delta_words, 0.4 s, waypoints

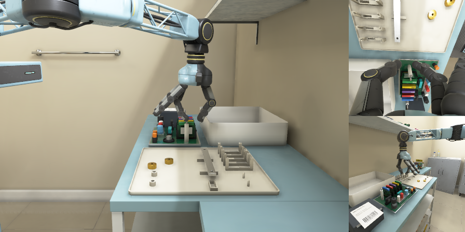R 65 195 971, -3 100 1, -100 -3 0, 27, tips 0 -26 176, 30 124 157, 0 24 178, -30 124 157. Camera 321, 0 20 98, 100 0 0

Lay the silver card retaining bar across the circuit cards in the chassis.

R right 32 down 51 near 127 tipright 2 open 1t500500500i500499501m500500500r500499500
